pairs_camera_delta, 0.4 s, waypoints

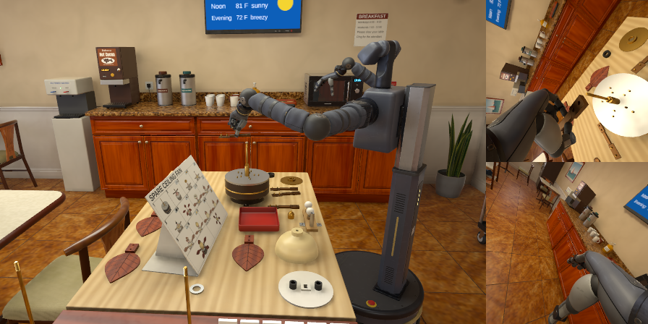R 509 -439 2114, -12 90 42, -76 -35 54, 96, tips 15 -12 123, 21 106 124, 4 106 125, -13 107 122, -28 104 102. L -34 -111 1487, -37 88 30, -2 32 -95, 4, tips 18 -33 106, 18 -59 108, 6 -45 63, -10 -43 56, -22 -41 51. Base. Camera 1437, -1 -95 -32

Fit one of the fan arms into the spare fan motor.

R: position x=-1 y=+0 z=+0 rotation rx=+0.0 ry=+0.0 rz=-0.1 | L: position x=-83 y=+69 z=+48 rotation rx=+0.2 ry=+16.3 rz=+5.2 grip=-4 thumb thumb_x=-1 thumb_y=-5 thumb_z=-2 index index_x=+1 index_y=+7 index_z=-4 middle middle_x=+0 middle_y=+0 middle_z=+0 ring ring_x=+0 ring_y=+0 ring_z=+0 little little_x=+0 little_y=+0 little_z=+0 | base forward=+0 left=+0 turn_left=+0.0
